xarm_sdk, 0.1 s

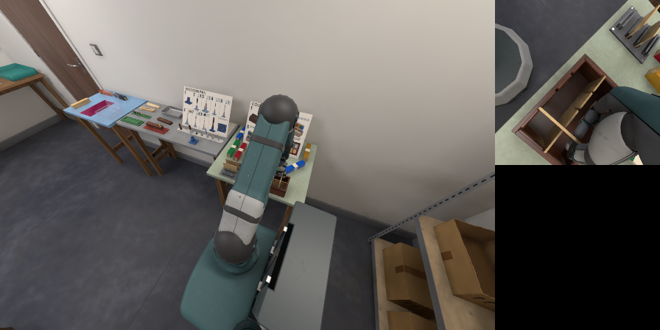R 32 -472 107, -60 -4 -80, 80 2 -60, 0, tips 16 47 120, 19 59 109, 6 43 74. Base. Head -64 50. Camera -26 104 855, 28 -58 -77, -90 -44 0
arm.set_servo_cartesian([31.5, -472.1, 106.8, -143.0, 1.1, 92.4])
arm.set_gripper_position(0)
arm.move_thumb(15.8, 47.0, 120.1)
arm.move_index(18.7, 58.7, 108.9)
arm.move_middle(6.5, 43.4, 74.4)
base.move(0.0, 0.0, 0.0)
head.move(-64.0, 50.1)

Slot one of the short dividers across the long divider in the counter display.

arm.set_servo_cartesian([31.6, -472.9, 104.6, -143.0, 0.1, 92.4])
arm.move_thumb(17.4, 55.2, 116.2)
arm.move_index(19.0, 55.9, 108.3)
arm.move_middle(6.5, 43.4, 74.5)
